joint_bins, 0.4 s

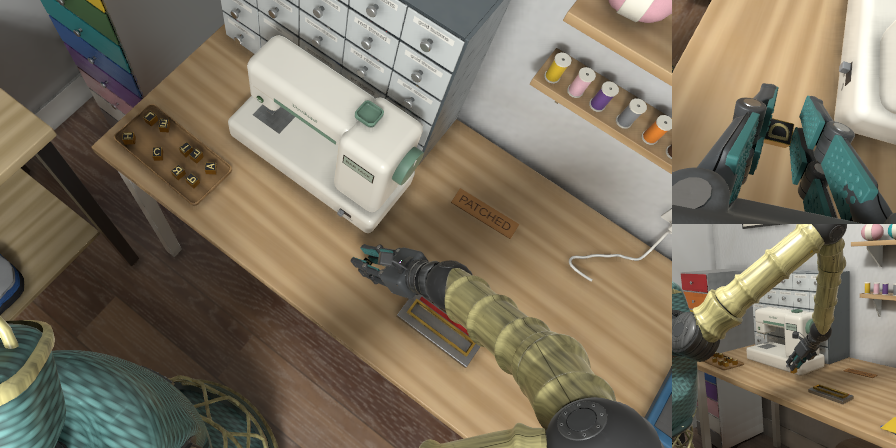R joints 147 40 1 126 25 -25 57, 590 -231 97, 14 68 -72, 98 -19 1, 23. Torso joints 542. Camera 176 -281 1286, 36 11 -93, 44 -90 6

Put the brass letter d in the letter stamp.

148 141 83 113 110 95 115 32 128
